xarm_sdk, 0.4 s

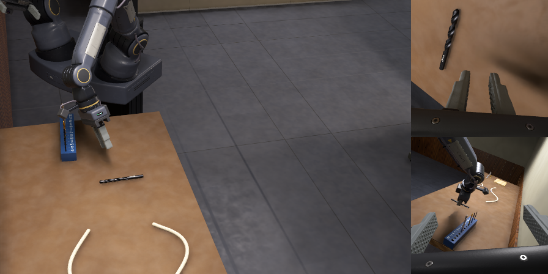R 320 -50 310, 44 89 -7, 83 -38 40, 110. L 499 412 70, 5 46 -88, -40 -80 -44, 24. Camera 1645 1285 1158, -73 -34 -59, -47 88 7
right.set_servo_cartesian([319.7, -50.3, 310.2, 100.0, -66.2, 144.3])
right.set_gripper_position(850)
left.set_servo_cartesian([499.2, 412.1, 70.4, -153.3, 8.1, -22.2])
left.set_gripper_position(184)

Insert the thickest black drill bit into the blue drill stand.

right.set_servo_cartesian([319.9, -50.2, 310.2, 100.0, -66.1, 144.5])
left.set_servo_cartesian([531.3, 468.3, 57.5, -162.4, 22.1, -30.2])
